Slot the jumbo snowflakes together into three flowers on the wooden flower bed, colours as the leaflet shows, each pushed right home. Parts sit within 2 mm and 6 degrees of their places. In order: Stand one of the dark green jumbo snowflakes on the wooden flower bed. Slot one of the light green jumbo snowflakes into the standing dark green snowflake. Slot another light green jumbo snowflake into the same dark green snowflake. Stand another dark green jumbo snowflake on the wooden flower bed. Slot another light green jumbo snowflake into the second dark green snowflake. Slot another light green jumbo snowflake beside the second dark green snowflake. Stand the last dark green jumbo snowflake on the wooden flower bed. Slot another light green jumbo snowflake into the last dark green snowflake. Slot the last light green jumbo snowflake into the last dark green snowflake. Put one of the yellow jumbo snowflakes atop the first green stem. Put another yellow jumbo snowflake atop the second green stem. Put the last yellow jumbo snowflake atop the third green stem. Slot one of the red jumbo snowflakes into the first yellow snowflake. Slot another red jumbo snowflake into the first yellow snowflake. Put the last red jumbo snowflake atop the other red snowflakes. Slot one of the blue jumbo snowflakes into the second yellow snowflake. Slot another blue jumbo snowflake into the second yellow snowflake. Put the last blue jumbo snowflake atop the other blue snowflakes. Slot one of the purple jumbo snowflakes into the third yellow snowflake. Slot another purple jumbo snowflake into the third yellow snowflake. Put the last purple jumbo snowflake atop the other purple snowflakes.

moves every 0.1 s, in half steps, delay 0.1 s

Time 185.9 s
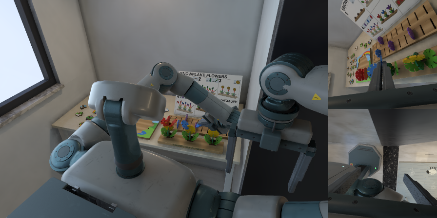C533 R552610336500600500590500456128e607557274 L539673478462558572567571478004e493589443

L472520506
L474522507
L476522506
L481516503
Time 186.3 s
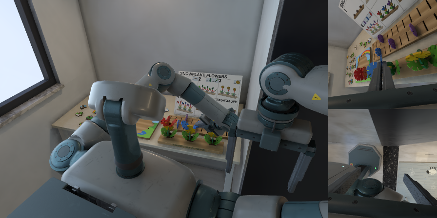C533 R552610336500600500590500456128e607557274 L535676479463558572567571478004e491589445

hold
hold
hold
hold
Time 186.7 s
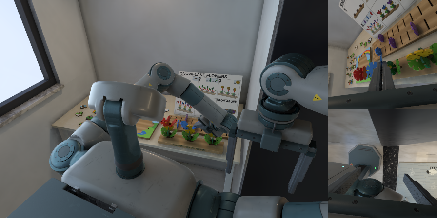C533 R552610336500600500590500456128e607557274 L534677479463558573567571478004e490590446

hold
L494506500
L493508502
hold
hold
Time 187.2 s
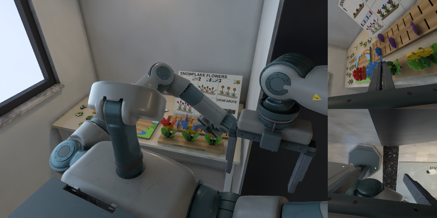C533 R552610336500600500590500456128e607557274 L534678480463558573567571478004e490590446

hold
L491510501
L488514502
hold
L488514502
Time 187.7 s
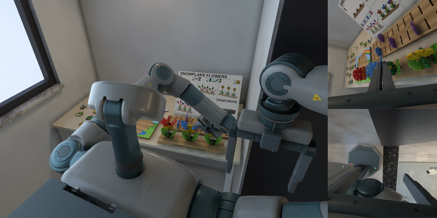C533 R552610336500600500590500456128e607557274 L534678480463557573567571479004e490590446

hold
L491514501496498500500
hold
hold
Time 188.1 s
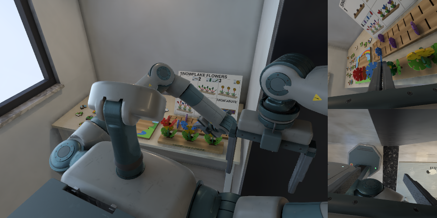C533 R552610336500600500590500456128e607557274 L533678480463557573567571479004e490591446

L488514502
L487516501
hold
hold
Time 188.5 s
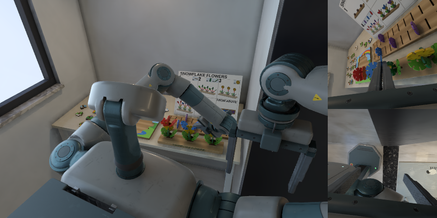C533 R552610336500600500590500456128e607557274 L533678480463557574567571479004e490591446

L486518503
L486520503
hold
hold
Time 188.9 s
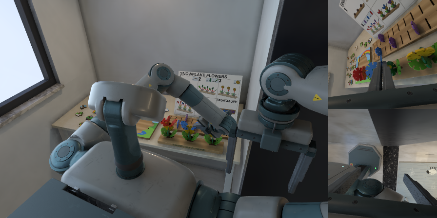C533 R552610336500600500590500456128e607557274 L533679480463557574567571479004e490591446

hold
hold
hold
hold
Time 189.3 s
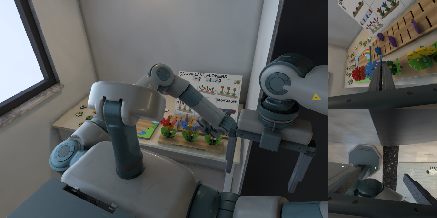C533 R552610336500600500590500456128e607557274 L532680480462557573567571479004e490591447

L496504499
L499500497498500499514
L499498497498500499509
hold
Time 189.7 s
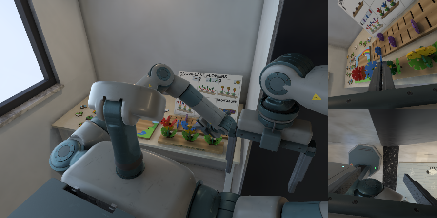C533 R552610336500600500590500456128e607557274 L533679480463557573567571479004e490591446

hold
hold
hold
L498498499
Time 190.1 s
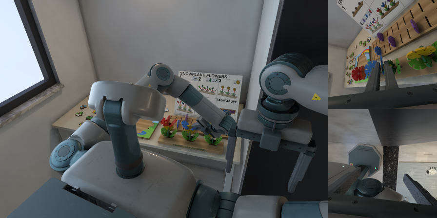C533 R552610336500600500590500456128e607557274 L532680480463558572567571478013e490591446

hold
L503494499
L517478494
L533460487498500499500
L548442482491498494500
L554434478482498486500
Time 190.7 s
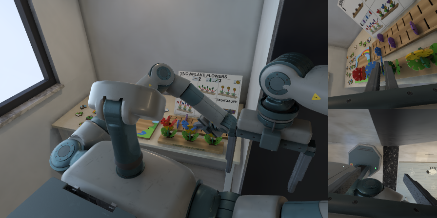C533 R552610336500600500590500456128e607557274 L535677480462558572567571478013e491590445

L546438482474498479500
L532448485467498474500
L510458495464496471500
L494468504462496470500
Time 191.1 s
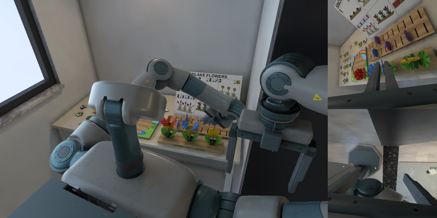C533 R552610336500600500590500456128e607557274 L543668476467569564573561471013e488585445

L478480517462494470500
L469492524462494470500
L460502530460494471500
L458510535460494471500
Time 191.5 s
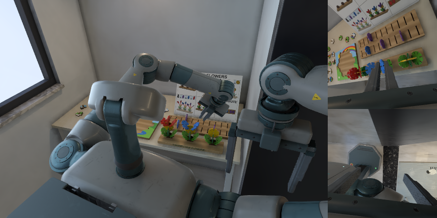C533 R552610336500600500590500456128e607557274 L541664478478586547583541462013e474582454

L453514542459492473500
L449520549460490476500
L439526562462486476500
L432534574468484479500
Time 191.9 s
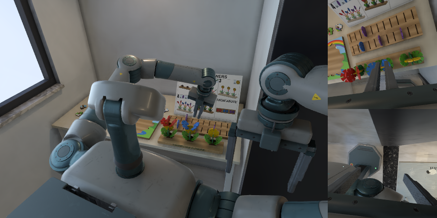C533 R552610336500600500590500456128e607557274 L534666485491596526589520459013e457587464

L426540589478482479500
L425546597493482480500e411546529
L427554604509486482500e416538523
L432560607523492485510e422534517
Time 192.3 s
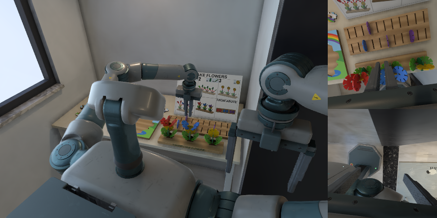C533 R552610336500600500590500456128e608558274 L524672498501599511594503466013e441596471

L443572600531496486500e432540514
L454578589532500489500e446542511
L470576566527500491500
L482566540519500495500
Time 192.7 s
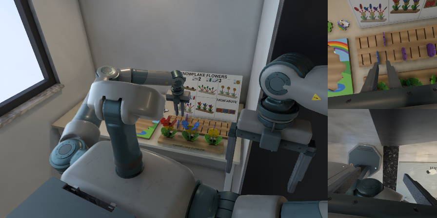C533 R552610336500600500590500456128e608558274 L514683514508597524595500469023e429601473

L493548519
L495532507505500498500
hold
hold
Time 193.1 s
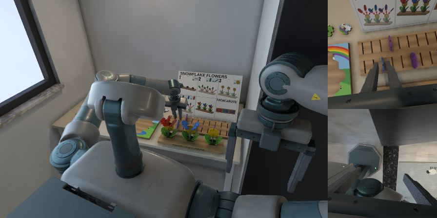C533 R552610336500600500590500456128e608558274 L512693520510594532595500469023e427606474

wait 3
L499498497
hold
L501498498
hold
hold
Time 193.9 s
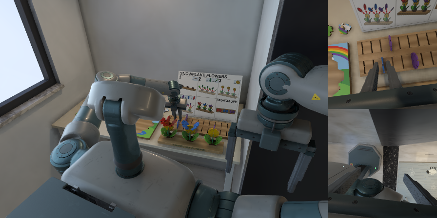C533 R552610336500600500590500456128e608558274 L512694520510594532595500469023e426607474

hold
hold
L497518497
L497538497
L497554497
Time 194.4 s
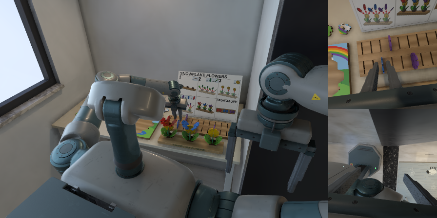C533 R552610336500600500590500456128e608558274 L512694520510594532595500469023e427607474

L496554499
L498540499
L497526497
hold
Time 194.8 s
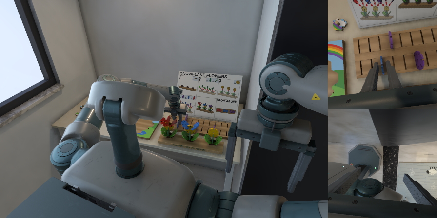C533 R552610336500600500590500456128e608558274 L512702520510594532595500469023e428612475

hold
L498500499
L498498499500500500478
hold
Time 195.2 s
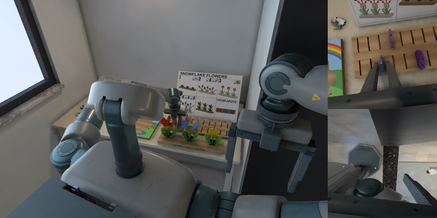C533 R552610336500600500590500456128e608558274 L512704519510594532595500469023e428613475

L498498499
hold
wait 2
L498478499
L499452497
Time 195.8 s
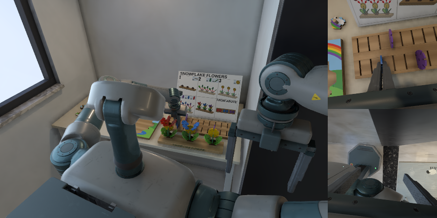C533 R552610336500600500590500456128e608558274 L512704519510594532595500469004e428613475

L503414488e493452495
L508388475e497434492
L517378451e504424489
L526378429500500500500
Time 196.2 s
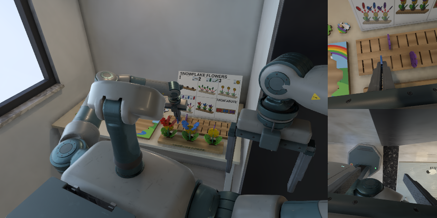C533 R552610336500600500590500456128e608558274 L513691517511594533595500469004e426607474

L533386412
L536390404
L537394401
L538398397
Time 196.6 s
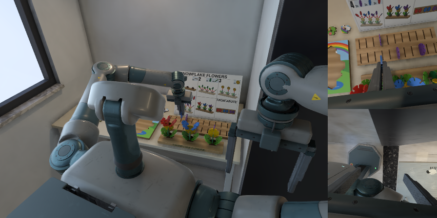C533 R552610336500600500590500456128e608558274 L518673504511594533595500469004e427595472

L541410391497500501500
L541430391e544442476
L533476412
L521520442
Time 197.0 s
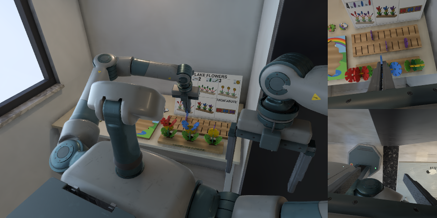C533 R552610336500600500590500456128e608558274 L525659487511594532595500469004e433585468

L508544469
L503544488
L500532496
L497522497
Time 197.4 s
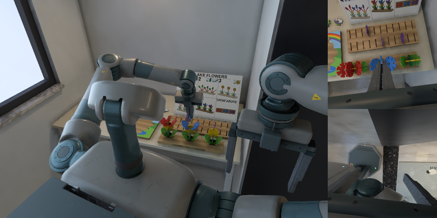C533 R552610336500600500590500456128e608557274 L527665482510594532595500469004e437585468

L496512499
hold
hold
hold
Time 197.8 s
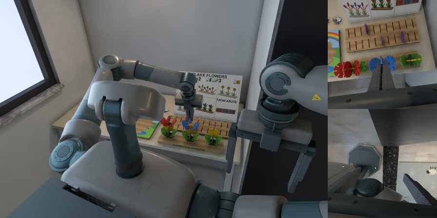C533 R552610336500600500590500456128e608558274 L527667482510594532595500469004e437586468

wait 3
L498508499
L496516499
L497528497
L497532497
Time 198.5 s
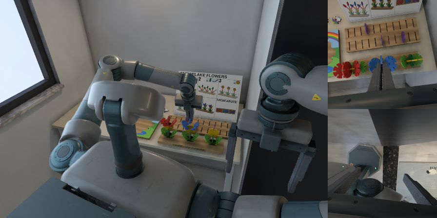C533 R552610336500600500590500456128e608558274 L527669482510594532595500469004e437587469

L499534497
L498532499
hold
L496512499
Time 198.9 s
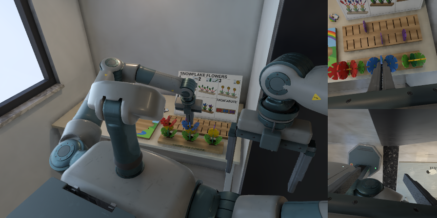C533 R552610336500600500590500456128e608558274 L527674482510594532595500469004e438590469

hold
hold
L498500499
hold
L498502499
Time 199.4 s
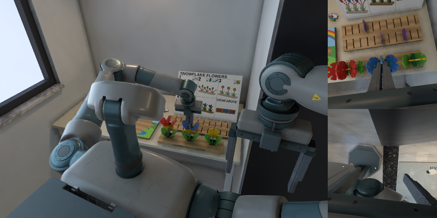C533 R552610336500600500590500456128e608558274 L527675482510594532595500469004e438591470

L498510499
L498514499
hold
hold
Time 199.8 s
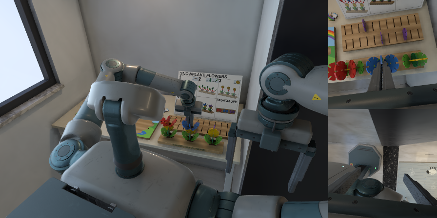C533 R552610336500600500590500456128e608558274 L527677482510594532595500469004e438592470

hold
L496502499
L496500499500500500514
L496498499500500500509
hold
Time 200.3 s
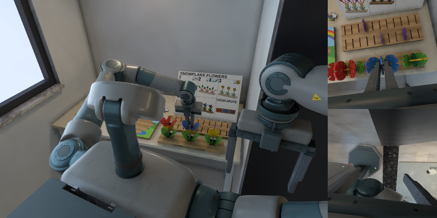C533 R552610336500600500590500456128e608558274 L527677482510594532595500469018e438592470

hold
hold
L498496499
L497492501
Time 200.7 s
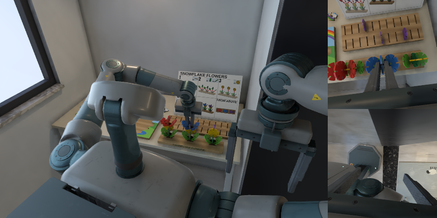C533 R552610336500600500590500456128e608558274 L527677482510594532595500469013e438592470

L497470501
L497442501e495468491
L498410506e491450486
L497394518505500498500
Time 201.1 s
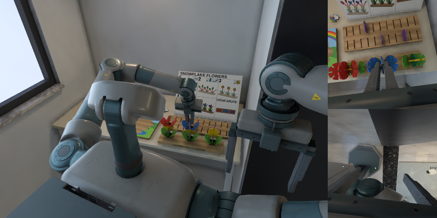C533 R552610336500600500590500456128e608558274 L527672482510594532595500469013e438590469

L496420554512500496500
L491464593519500495500
L491512621523500492500
L489542631525500491500
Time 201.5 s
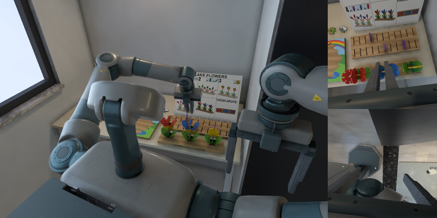C533 R552610336500600500590500456128e608558274 L527660491512592538595500469013e435584468

L491560627527500491500e486554518
L493568622527500491500e493556517
L492576617522500494500e498562516
L495582612516500493510e509568516
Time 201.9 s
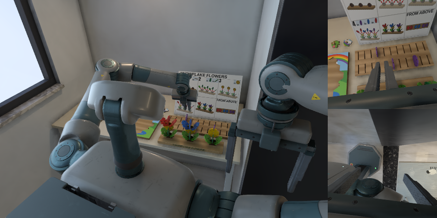C533 R552610336500600500590500456128e608558274 L526670512516585550595500469013e433591470

L495592599
L499596585505500498500
L499586562
L501572541
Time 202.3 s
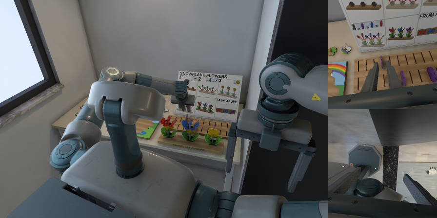C533 R552610336500600500590500456128e608558274 L526684528517582554595500470023e434602473

L503550520
L501532509
hold
hold
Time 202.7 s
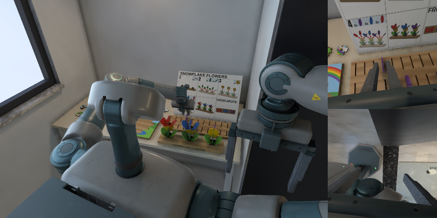C533 R552610336500600500590500456128e608558274 L526693532517582554595500470023e436609474

hold
hold
L500520504
L500540511
L503556514e522536500
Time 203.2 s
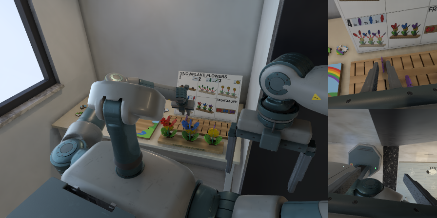C533 R552610336500600500590500456128e608558274 L526694532517582555595500470023e437610474

L502556516
L503542510
L500526504
hold
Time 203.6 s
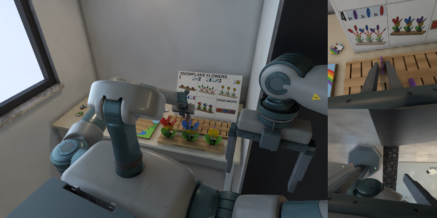C533 R552610336500600500590500456128e608557274 L527703534517582554595500470023e439615474

hold
hold
L498500499500500500478
hold
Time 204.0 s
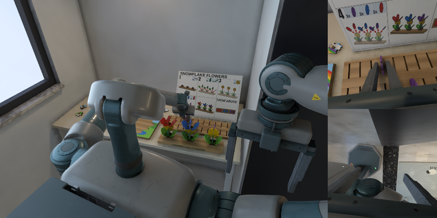C533 R552610336500600500590500456128e608558274 L527704535517582555595500470023e440616474

hold
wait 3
L498480499
L499456497
L501418496501500498500
